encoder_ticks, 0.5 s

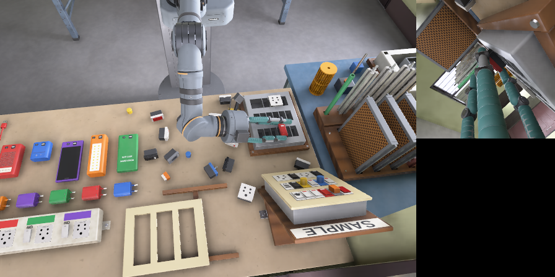R joints -6 11 75 65 46 101 -81, 675 260 73, -1 97 -23, -1 -23 -97, 52. Torso joints 639. Base. Camera 1081 -36 773, -49 7 -87, 13 99 1
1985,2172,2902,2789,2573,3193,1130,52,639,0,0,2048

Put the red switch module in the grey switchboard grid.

1985,2172,2903,2789,2574,3192,1130,67,639,0,0,2048
